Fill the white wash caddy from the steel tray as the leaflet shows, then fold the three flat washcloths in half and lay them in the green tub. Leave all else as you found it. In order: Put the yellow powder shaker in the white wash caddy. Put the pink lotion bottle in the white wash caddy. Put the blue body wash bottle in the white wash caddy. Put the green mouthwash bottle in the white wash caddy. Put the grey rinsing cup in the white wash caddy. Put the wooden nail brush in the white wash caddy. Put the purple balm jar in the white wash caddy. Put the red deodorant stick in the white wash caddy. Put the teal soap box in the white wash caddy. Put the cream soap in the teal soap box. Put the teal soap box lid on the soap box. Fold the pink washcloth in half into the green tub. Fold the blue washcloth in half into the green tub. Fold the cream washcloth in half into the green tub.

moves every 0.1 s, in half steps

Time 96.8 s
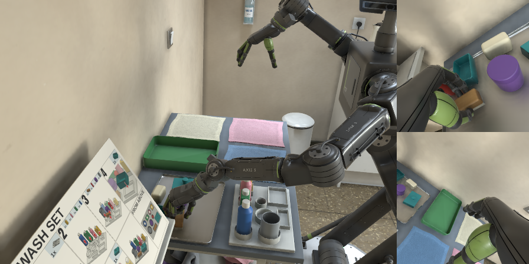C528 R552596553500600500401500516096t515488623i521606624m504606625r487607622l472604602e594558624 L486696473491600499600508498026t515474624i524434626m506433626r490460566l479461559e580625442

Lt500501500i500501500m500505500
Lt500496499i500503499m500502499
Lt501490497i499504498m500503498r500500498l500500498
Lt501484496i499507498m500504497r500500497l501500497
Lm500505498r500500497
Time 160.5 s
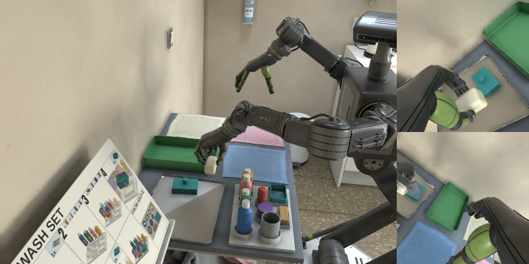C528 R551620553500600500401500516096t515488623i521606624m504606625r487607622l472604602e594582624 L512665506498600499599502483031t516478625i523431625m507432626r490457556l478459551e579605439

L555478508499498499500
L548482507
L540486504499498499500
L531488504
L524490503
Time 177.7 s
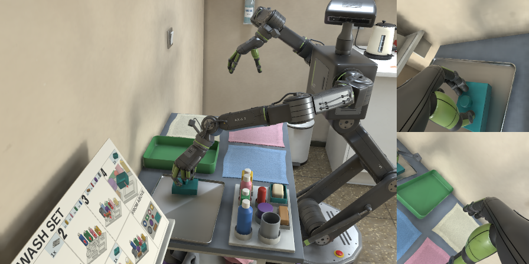C528 R549620607500600500400500495096t515488623i521606624m504606625r487607622l472604602e575582685 L490693516500600501581500559036t515479624i524428625m507427625r490460566l479461559e582621518

hold
Lt500495500i500505500m500505500
hold
Lt500495500i500505500m500505500
Lt500496500i500505500m500505500
Lt500496500i500505500m500505500
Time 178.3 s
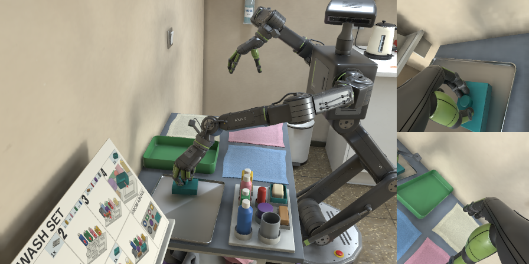C528 R549620607500600500400500495096t515488623i521606624m504606625r487607622l472604602e575582685 L490693516500600501581500559024t515473624i524434625m507434625r490460566l479461559e582621518

Lt500496500i500505500m500505500
Lt500496500i500505500m500505500
Lt499500500i500503500m500505500
Lt500499500i500501500m500501500
Lt500493498i499503499m499502499
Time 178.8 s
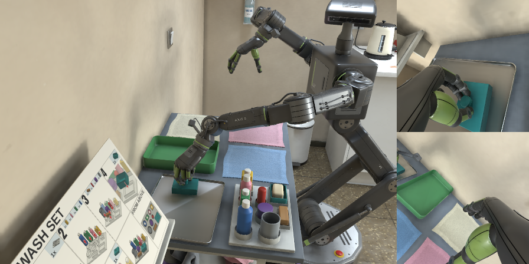C528 R549620607500600500400500495096t515488623i521606624m504606625r487607622l472604602e575582685 L490693516500600501581500559017t515472625i524439626m507440626r490460566l479461559e582621518

Lt501487497i499504499m499503498r500500497l501499498
Lt501489497
Lt501489497i499506498m500505498r500500497l501500497
Lr500500497l500500498
Lr500500497l500500498
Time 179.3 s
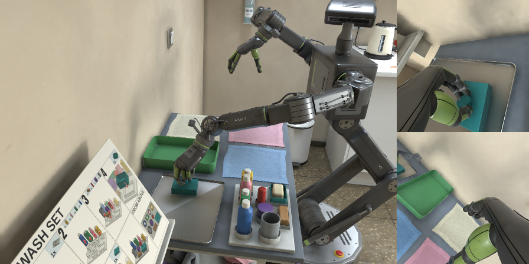C528 R549620607500600500400500495096t515488623i521606624m504606625r487607622l472604602e575582685 L490693516500600501581500559015t515469624i524439626m506439625r490460562l479460556e582621518

Lr500500497l500500498
Lr500500497l500499498
L502494504t501489497i499506498l500499498
L502484504r500499498l500499498
L503470506t502488497l500499498
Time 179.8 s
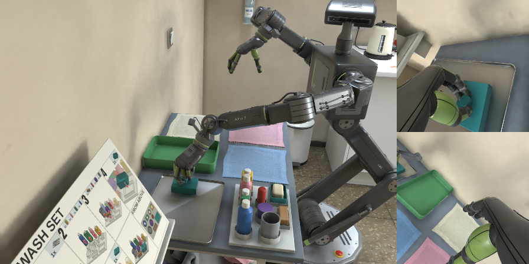C528 R549620607500600500400500495096t515488623i521606624m504606625r487607622l472604602e575582685 L489691517500600501581500559015t515469624i524439625m506439625r491459558l479459553e582621518

L509454505500502500500i499507498r499499498
L516442506500504500500m500506498l500499499
L527434509500512500500r499499499
L539432511500522500500i498507498r500498499
L547434511499528499500t501486496
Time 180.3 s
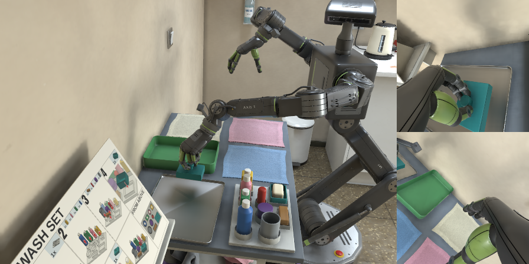C528 R549620607500600500400500495096t515488623i521606624m504606625r487607622l472604602e575582685 L496676518500600501587500549014t515469624i524439626m507440625r490458556l478458551e589613511

L551436512499530499500e549470458
L551442512500528500500e551470463
L553452511500528500500e550482464
L554466506500530500500
L557478504500532500500
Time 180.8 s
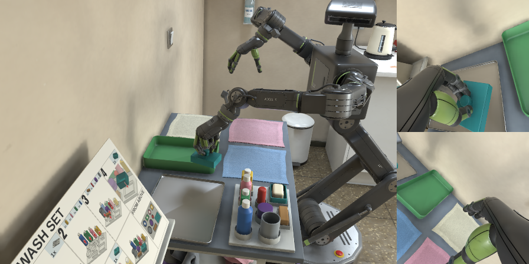C528 R549620607500600500400500495096t515488623i521606624m504606625r487607622l472604602e575582685 L508665521500600500596500526014t515469624i524439626m507440625r490457556l478458551e603608499

L558488499500532500500
L558490499500530500500
L558490499501530499500
L557490498501530499500
L555492496500532500500
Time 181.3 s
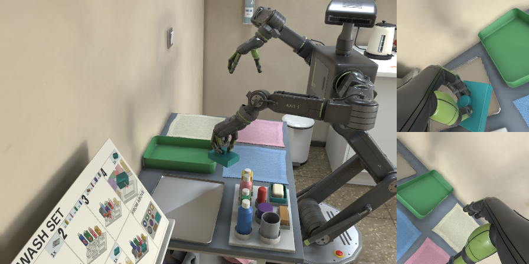C528 R549620607500600500400500495096t515488623i521606624m504606625r487607622l472604602e575582685 L525662519500600501600500495014t515469624i524439626m507440625r490457556l478458551e618611490

L555494496500532500500
L558496494500530500500
L556496492499530499500
L555496491499532499500
L555498491500532500500
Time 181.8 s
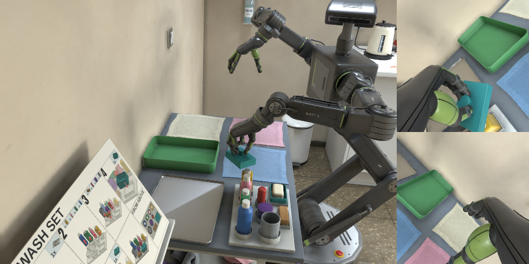C528 R549620606500600500400500495096t515488623i521606624m504606625r487607622l472604602e575582685 L538662517500600500595500469014t515469624i524439626m507440625r490457556l478458551e632617486

L556498489500532500500
L556498489500530500500
L555498491500530500500
L558498491499532499500
L556498489499532499500
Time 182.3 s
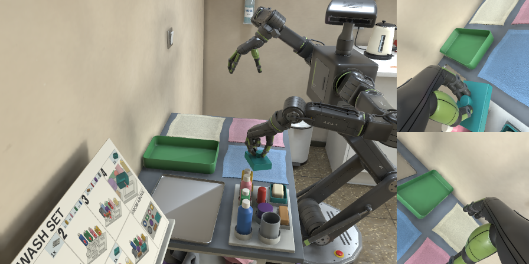C528 R549620607500600500400500495096t515488623i521606624m504606625r487607622l472604602e575582685 L554662514500600500580500440014t515469624i524439626m507440625r490457556l478458551e644621484

L555500488500530500500
L553506481501530499500
L553514473500532497500
L548526466500532500500
L542536463500530500500e521514503
